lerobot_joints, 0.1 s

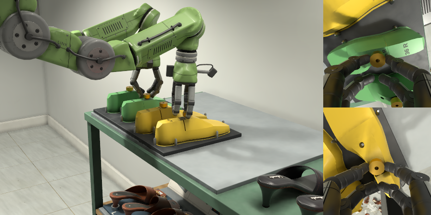R joints -2 9 46 53 124 146 -117, 552 -173 107, -7 4 -100, -48 -88 0, 21, tips 18 -19 147, 18 18 147, -18 8 143, -18 -9 143. L joints -16 20 29 60 122 140 117, 579 72 107, 3 7 -100, -92 40 0, 21, tips 19 19 147, 18 -18 147, -18 -12 145, -18 11 144. Torso joints 806. Base. Camera -124 -1114 474, 52 80 -29, 84 -54 0
{"right_j1.pos": -1.9, "right_j2.pos": 8.8, "right_j3.pos": 46.1, "right_j4.pos": 53.2, "right_j5.pos": 124.1, "right_j6.pos": 145.6, "right_j7.pos": -116.7, "right_grip.pos": 16, "right_thumb_x.pos": 17.9, "right_thumb_y.pos": -18.7, "right_thumb_z.pos": 146.7, "right_index_x.pos": 18.4, "right_index_y.pos": 18.0, "right_index_z.pos": 146.9, "right_middle_x.pos": -18.4, "right_middle_y.pos": 8.2, "right_middle_z.pos": 142.9, "right_ring_x.pos": -18.4, "right_ring_y.pos": -8.5, "right_ring_z.pos": 143.2, "left_j1.pos": -16.3, "left_j2.pos": 20.4, "left_j3.pos": 28.6, "left_j4.pos": 60.5, "left_j5.pos": 121.7, "left_j6.pos": 140.0, "left_j7.pos": 117.3, "left_grip.pos": 17, "left_thumb_x.pos": 18.6, "left_thumb_y.pos": 18.9, "left_thumb_z.pos": 147.0, "left_index_x.pos": 18.4, "left_index_y.pos": -18.1, "left_index_z.pos": 146.8, "left_middle_x.pos": -18.4, "left_middle_y.pos": -11.6, "left_middle_z.pos": 144.5, "left_ring_x.pos": -18.4, "left_ring_y.pos": 10.6, "left_ring_z.pos": 144.3, "t1.pos": 805.9, "forward.pos": 0.0, "left.pos": 0.0, "turn_left.pos": 0.0}

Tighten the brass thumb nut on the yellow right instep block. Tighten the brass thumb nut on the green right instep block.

{"right_j1.pos": -2.0, "right_j2.pos": 11.4, "right_j3.pos": 39.0, "right_j4.pos": 59.9, "right_j5.pos": 124.4, "right_j6.pos": 146.7, "right_j7.pos": -86.5, "right_grip.pos": 4, "right_thumb_x.pos": 18.0, "right_thumb_y.pos": -9.7, "right_thumb_z.pos": 143.7, "right_index_x.pos": 19.4, "right_index_y.pos": 6.0, "right_index_z.pos": 142.9, "right_middle_x.pos": -18.4, "right_middle_y.pos": 7.2, "right_middle_z.pos": 142.9, "right_ring_x.pos": -18.4, "right_ring_y.pos": -7.5, "right_ring_z.pos": 143.2, "left_j1.pos": -16.4, "left_j2.pos": 19.4, "left_j3.pos": 31.2, "left_j4.pos": 58.5, "left_j5.pos": 125.9, "left_j6.pos": 135.3, "left_j7.pos": 91.1, "left_grip.pos": 4, "left_thumb_x.pos": 18.6, "left_thumb_y.pos": 8.0, "left_thumb_z.pos": 143.0, "left_index_x.pos": 18.4, "left_index_y.pos": -6.2, "left_index_z.pos": 141.7, "left_middle_x.pos": -18.4, "left_middle_y.pos": -5.9, "left_middle_z.pos": 141.8, "left_ring_x.pos": -18.4, "left_ring_y.pos": 5.0, "left_ring_z.pos": 141.8, "t1.pos": 806.1, "forward.pos": 0.1, "left.pos": 0.0, "turn_left.pos": 0.0}
